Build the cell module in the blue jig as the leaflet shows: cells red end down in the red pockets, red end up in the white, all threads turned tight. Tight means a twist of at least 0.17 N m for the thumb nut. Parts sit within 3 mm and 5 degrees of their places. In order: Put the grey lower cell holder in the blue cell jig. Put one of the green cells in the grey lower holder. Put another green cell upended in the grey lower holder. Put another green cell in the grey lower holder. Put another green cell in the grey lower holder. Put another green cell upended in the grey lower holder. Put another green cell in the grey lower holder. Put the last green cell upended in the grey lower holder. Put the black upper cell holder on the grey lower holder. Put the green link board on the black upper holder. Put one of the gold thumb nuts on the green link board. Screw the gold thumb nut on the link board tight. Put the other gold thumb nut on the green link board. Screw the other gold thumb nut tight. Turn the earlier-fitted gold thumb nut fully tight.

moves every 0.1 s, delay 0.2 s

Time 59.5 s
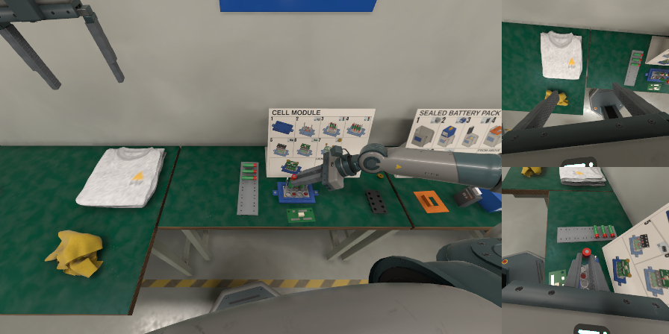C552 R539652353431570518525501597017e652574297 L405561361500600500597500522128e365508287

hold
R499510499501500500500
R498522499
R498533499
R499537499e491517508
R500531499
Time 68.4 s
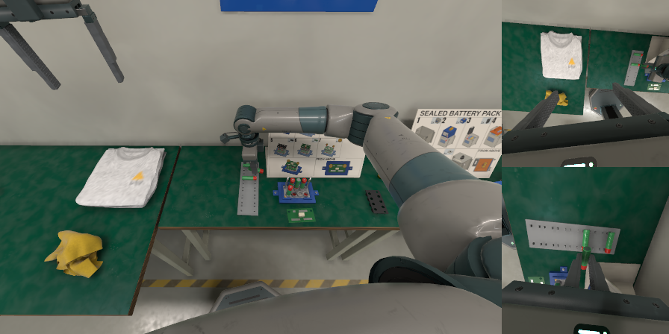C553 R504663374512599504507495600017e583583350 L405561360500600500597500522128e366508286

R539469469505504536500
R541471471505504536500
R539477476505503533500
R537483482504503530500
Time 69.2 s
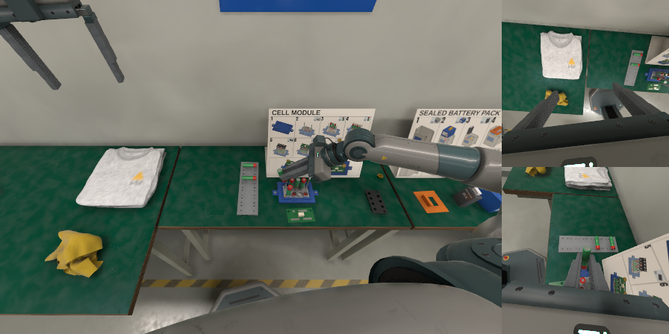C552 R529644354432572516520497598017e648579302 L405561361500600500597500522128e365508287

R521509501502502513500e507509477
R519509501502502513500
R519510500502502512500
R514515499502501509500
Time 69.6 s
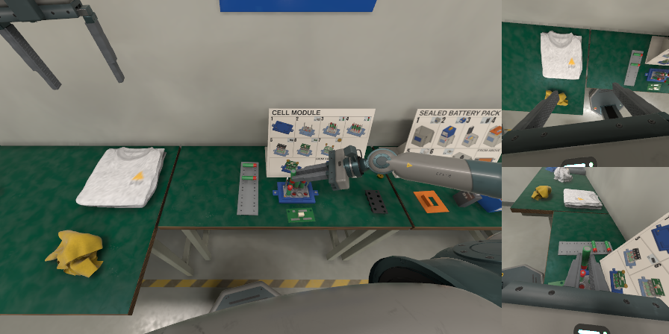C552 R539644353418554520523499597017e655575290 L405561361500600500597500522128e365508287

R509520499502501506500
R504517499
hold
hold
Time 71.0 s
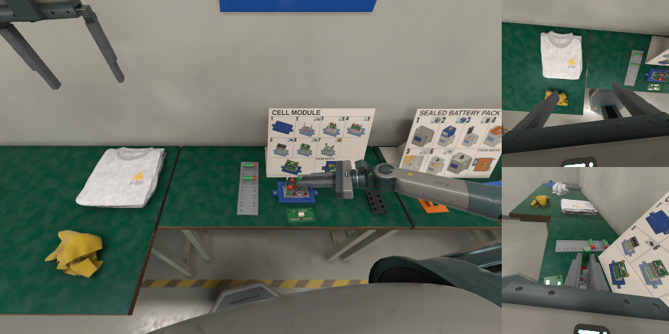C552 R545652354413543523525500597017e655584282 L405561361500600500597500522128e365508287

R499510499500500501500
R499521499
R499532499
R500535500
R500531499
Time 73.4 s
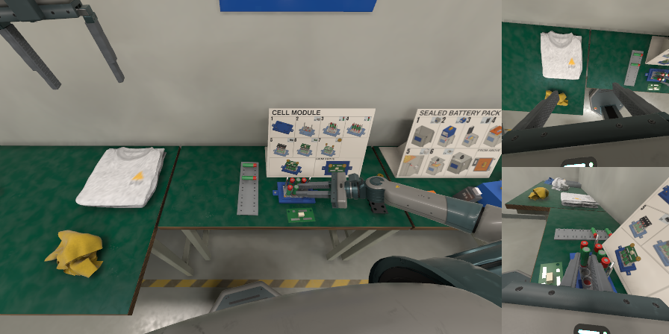C552 R547667353412542524526501597025e651596278 L405561361500600500597500522128e365508287

R491459485468527507500
R487475490474522506500
R490487496483514504500
R493495499490508503500
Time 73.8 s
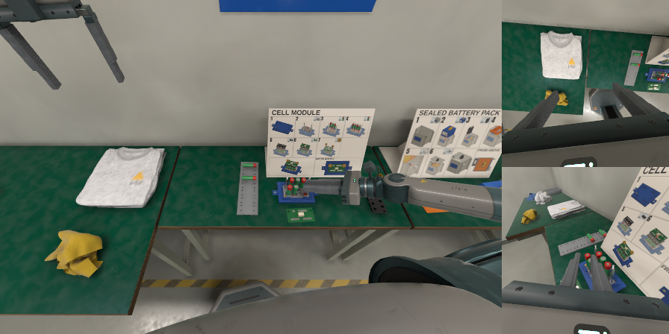C552 R549651348417546532549531582025e659574279 L405561361500600500597500522128e365508287

R494497500493506502500
R494498499493506502500
R494498499493506502500
R494498499493506502500
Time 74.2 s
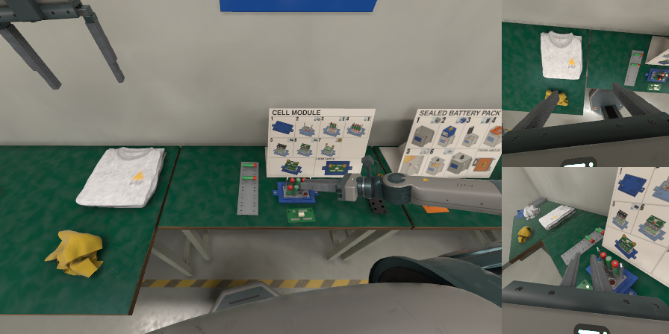C552 R546648347420548536558545568025e659569282 L405561361500600500597500522128e365508287

R494498499493506502500
R494498500493506501500
R495499500493506501500
R491500502490509502500
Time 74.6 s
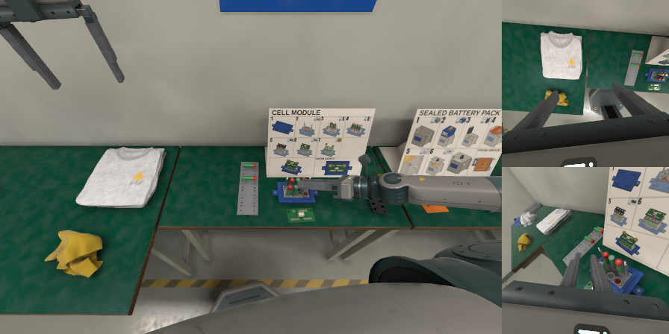C552 R544647347422550537562553558025e658567286 L405561361500600500597500522128e365508287

R484504505485513503500
R478508508481516504500
R475511510477519504500
R468513512471524506500
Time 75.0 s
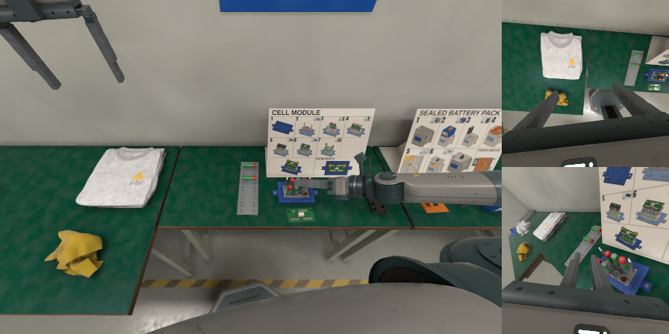C552 R541647348424552539565560547025e656566291 L405561361500600500597500522128e365508287

R462515514466528507500
R458517516463531507500
R459519518463531507500
R460520519462532507500
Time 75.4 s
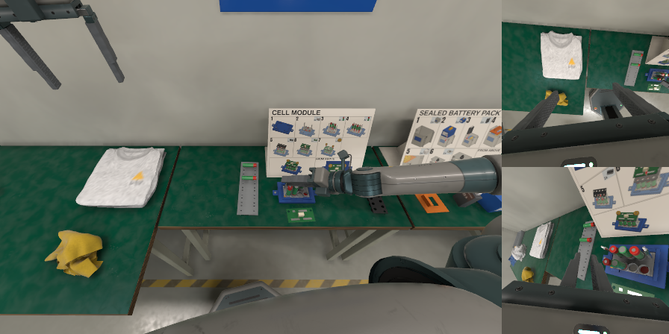C552 R530652353432561540567574502025e648572305 L405561361500600500597500522128e365508287

R463521521462532508500
R464522523462532508500
R466522524463532508500
R467522525464531507500
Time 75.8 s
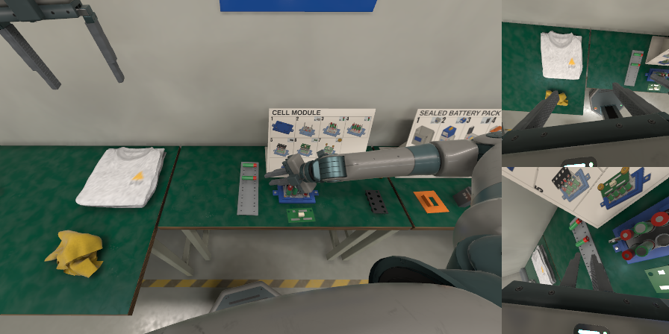C552 R515659360440573533549566443025e634579321 L405561361500600500597500522128e366508287

R470521523466529507500
R475517520471524506500
R481513514478519505500
R489506508488511503500
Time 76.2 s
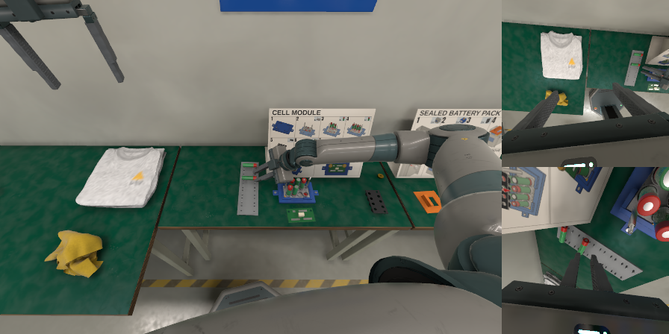C552 R505667368443579522519538410025e618585333 L405561361500600500597500522128e366508286

R496502503495505501500
hold
hold
hold
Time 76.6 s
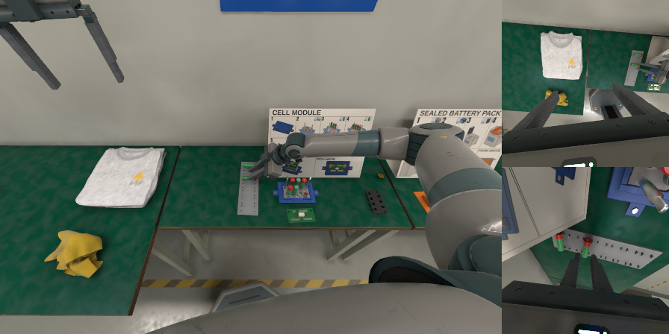C553 R498671373443581513497514401025e612587336 L405561361500600500597500522128e366508286

hold
hold
hold
R501500498
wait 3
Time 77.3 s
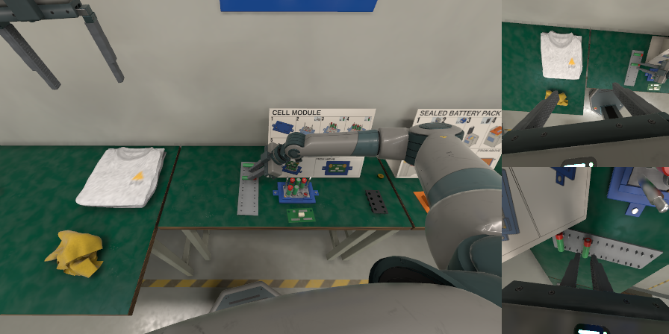C552 R498671374443581513497514401025e612587336 L405561361500600500597500522128e366508286

R500507501
R500515502
R500520502
R500517502
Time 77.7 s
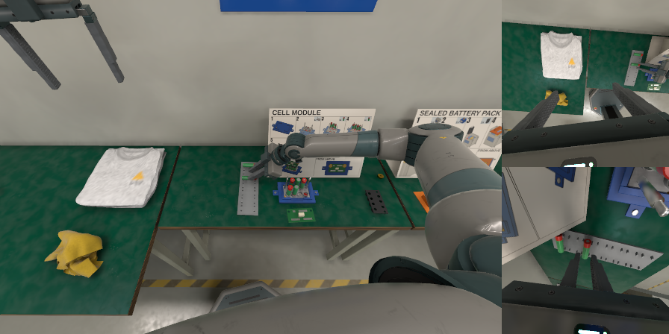C552 R499672374443581513497514401025e612587336 L405561361500600500597500522128e366508286

R499510501
hold
hold
hold
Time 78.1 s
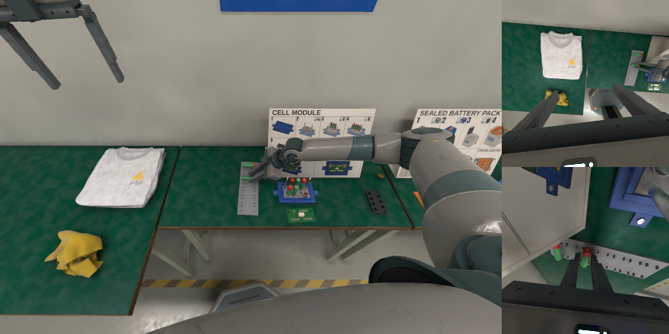C553 R498679375443581513497514401025e610590336 L405561361500600500597500522128e366508286

R501499499500500500476
hold
hold
hold
hold
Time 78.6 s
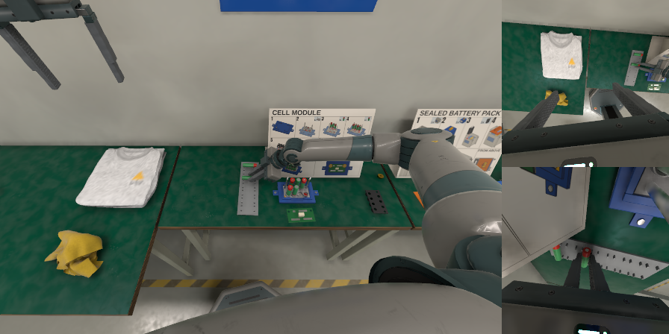C552 R499679375443581513497514401017e610591336 L405561361500600500597500522128e366508286

hold
R502485499501503498500
R504473498502507496500
R509469498503516491500e506505494
R515476497504524487500e499515493
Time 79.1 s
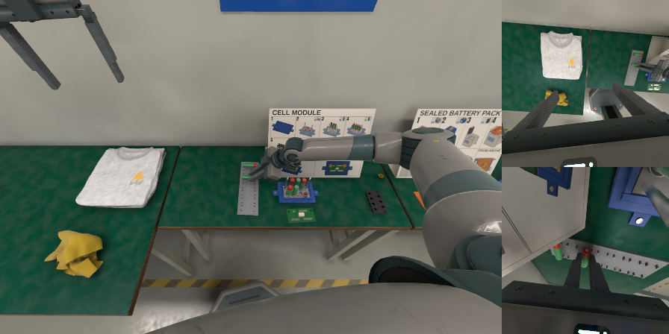C553 R499677375444582515495514401017e610590336 L405561361500600500597500522128e366508286

R521480499506532484500
R526480500508538481500
R529479499509543479500
R530479496508545478500e446510523
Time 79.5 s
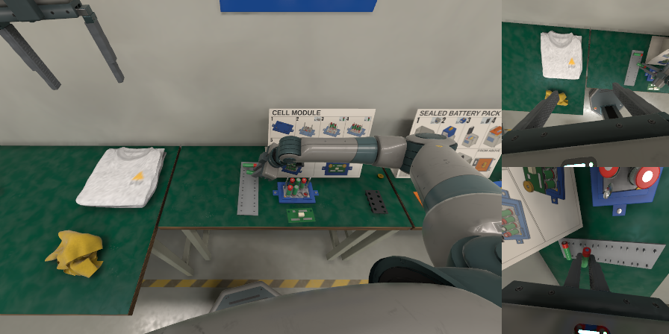C552 R505668374465588533469522407017e611593334 L405561361500600500597500522128e365508286

R531478493507545477500e438506526
R532478490504545477500e435494529
R533478487500546477500e437481530
R533478484496546478500e441460533
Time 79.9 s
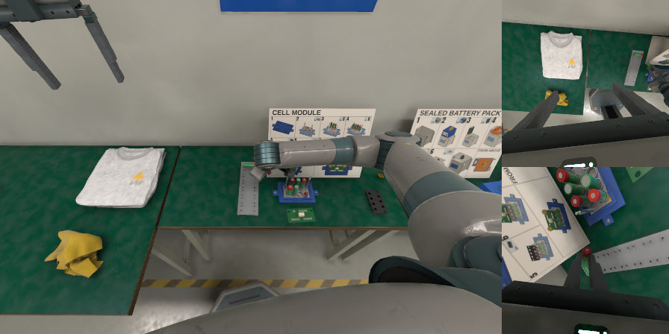C552 R516661373510587548435542437017e596597340 L405561361500600500597500522128e366508286

R532479482492546480500e451448531
R531479480487546484500e463447525
R529481477483546488500e479453517
R526482476480546493500e491457512
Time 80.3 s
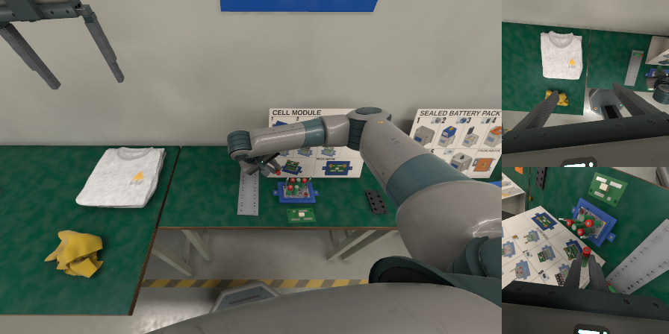C552 R527654368553581525423559476017e577586350 L405561361500600500597500522128e366508286

R523483475479546498500e504459508
R520483476479547504500e520470503
R517484478481547509500e540486495
R515485479483547513500
